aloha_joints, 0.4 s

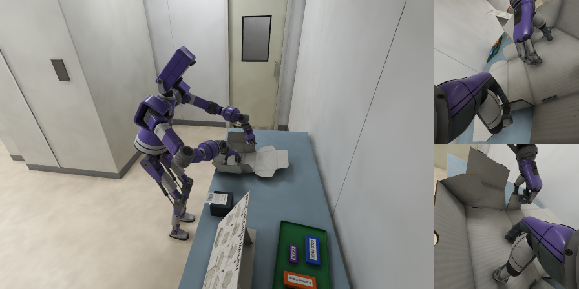R joints 77 37 -87 101 42 -44 30, 474 -27 17, 1 1 -100, 71 70 1, 76, tips 16 1 124, 20 88 126, 4 96 125, -13 95 122. L joints 67 34 -52 75 77 -50 -55, 598 128 55, 28 0 -96, -33 94 -10, 0, tips 16 -34 107, 20 -50 106, 6 -44 72, -10 -40 63. Torso joints 476. Base. Camera 675 -1299 995, -19 82 -54, 98 20 -4
[1.176, 0.595, -0.907, 1.302, 1.343, -0.872, -0.960, 0.00, 0.016, -0.034, 0.107, 0.020, -0.050, 0.106, 0.006, -0.044, 0.072, -0.010, -0.040, 0.063, 1.342, 0.648, -1.510, 1.758, 0.738, -0.774, 0.527, 0.79, 0.016, 0.001, 0.124, 0.020, 0.088, 0.126, 0.004, 0.096, 0.125, -0.013, 0.095, 0.122, 0.476, 0.000, 0.000, 0.000]

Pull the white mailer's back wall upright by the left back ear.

[1.116, 0.689, -0.907, 1.520, 1.271, -0.874, -0.804, 0.00, 0.019, -0.043, 0.102, 0.021, -0.042, 0.103, 0.006, -0.045, 0.068, -0.010, -0.041, 0.058, 1.316, 0.643, -1.522, 1.730, 0.711, -0.751, 0.525, 0.83, 0.015, 0.001, 0.124, 0.020, 0.093, 0.126, 0.004, 0.096, 0.125, -0.013, 0.095, 0.122, 0.475, 0.000, 0.000, 0.000]
